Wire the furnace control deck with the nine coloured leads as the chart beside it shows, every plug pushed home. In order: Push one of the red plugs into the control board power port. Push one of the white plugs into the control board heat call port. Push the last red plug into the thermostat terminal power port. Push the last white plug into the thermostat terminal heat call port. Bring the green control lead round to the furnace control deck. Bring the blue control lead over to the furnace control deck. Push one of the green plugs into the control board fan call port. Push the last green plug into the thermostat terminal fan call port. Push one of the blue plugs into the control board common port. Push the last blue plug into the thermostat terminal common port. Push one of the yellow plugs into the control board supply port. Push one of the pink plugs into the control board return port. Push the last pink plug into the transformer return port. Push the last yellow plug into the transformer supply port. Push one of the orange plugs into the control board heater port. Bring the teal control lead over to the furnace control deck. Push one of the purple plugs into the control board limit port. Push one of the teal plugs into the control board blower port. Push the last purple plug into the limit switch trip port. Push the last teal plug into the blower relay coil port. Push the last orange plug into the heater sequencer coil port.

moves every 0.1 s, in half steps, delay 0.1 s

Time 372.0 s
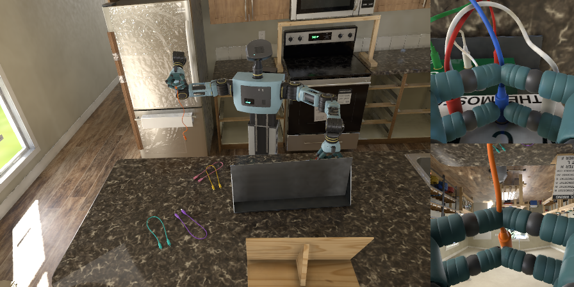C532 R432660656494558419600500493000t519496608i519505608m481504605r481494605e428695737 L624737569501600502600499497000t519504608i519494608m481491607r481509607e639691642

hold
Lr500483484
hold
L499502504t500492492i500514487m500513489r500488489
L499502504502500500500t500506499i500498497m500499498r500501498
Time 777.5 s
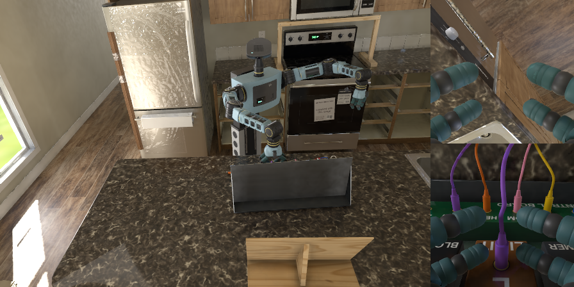C532 R553738569500600502600500503027t519478610i519521610m481522610r481477610e509685631 L701726684499600500563500578035t519526610i519474610m481475610r481526611e675681756

R496498504
hold
hold
R497494506
R497484512
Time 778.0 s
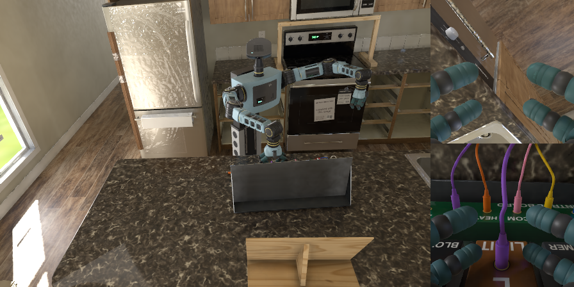C532 R553738569500600502600500504035t519474610i519526610m481526610r481474610e510685631 L701726684499600500563500578035t519526610i519474610m481475610r481526611e675681756

R497470528500498500500
R495454547500496500500
R491456573500484500500
R486468598502468500500
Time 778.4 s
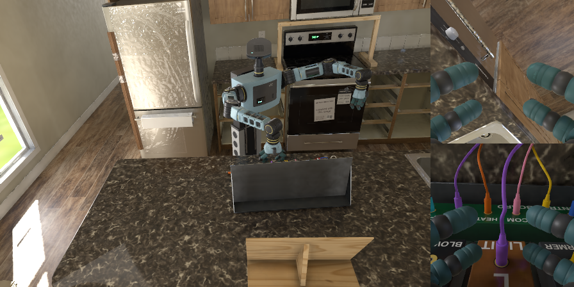C532 R553735572499600502600500505035t519474610i519526610m481526610r481474610e505683632 L701726684499600500563500578035t519526610i519474610m481475610r481526611e675681756

R480498619502444500500
R475530629502424500500
R472558636504408500500
R470574638504400500500
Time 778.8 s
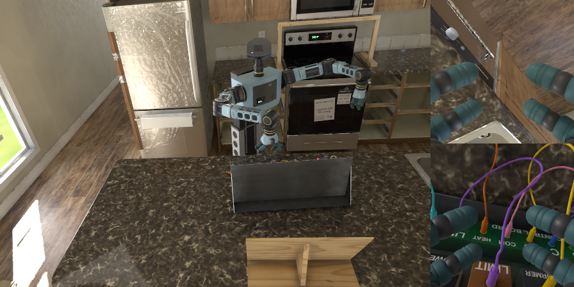C532 R551733589499600501596501529035t519474610i519526610m481526610r481474610e490681634 L701726684499600500563500578035t519526610i519474610m481475610r481526611e675681756

R472582638504396500500
R474584635504394500500
R476584635504394500500e446528524
R477584633504394500500e460524520
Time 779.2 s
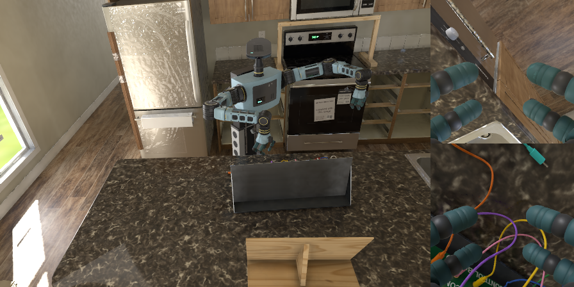C532 R546745610498600501566501575035t519474610i519526610m481526610r481474610e477687638 L701726684499600500563500578035t519526610i519474610m481475610r481526611e675681756

R481590625504398500500
R484596614504408500500
R488600584504426500500
R493600545502446500500
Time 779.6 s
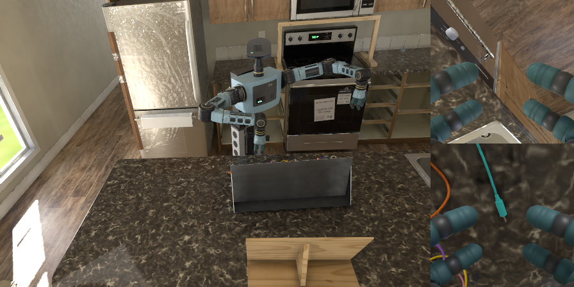C532 R543759630497600500516500599035t519474610i519526610m481526610r481474610e470691641 L701726684499600500563500578035t519526610i519474610m481475610r481526611e675681756

R494582501502466500500
R496554462
R498522444
R498498444
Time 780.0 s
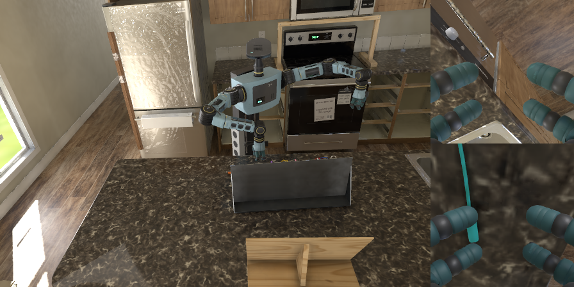C532 R543773633497600501491499600035t519474610i519526610m481526610r481474610e472695640 L701726684499600500563500578035t519526610i519474610m481475610r481526611e675681756

R498488460
hold
R499494490
hold
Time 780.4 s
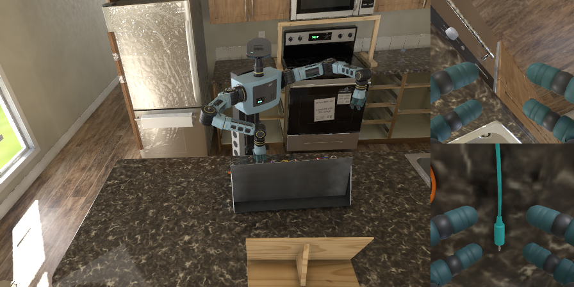C532 R543773625497600501490498600035t519474610i519526610m481526610r481474610e473695640 L701726684500600500563500578035t519526610i519474610m481475610r481526611e675681756

hold
hold
R498502502t500501499i500500499m500499499r500501499
R500520504498500500500t500504499i500496499m500496499r500504499
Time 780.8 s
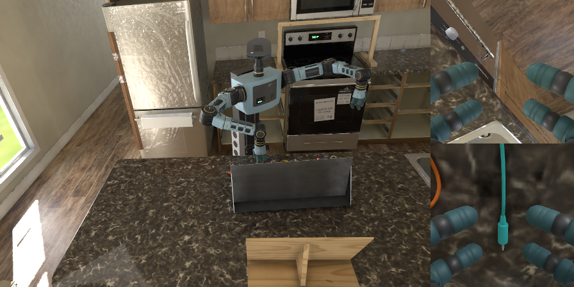C532 R543773625497600501490499600035t519474610i519526610m481526610r481474610e473695640 L701726684499600500563500578035t519526610i519474610m481475610r481526611e675681756

R502540504
R504552504496502500500t500505500m500495500r500505500e523506486
R504552504t500505500i500495500m500495500r500505500e525506487
R502544502t500505500i500495500m500495500r500505500e521506490
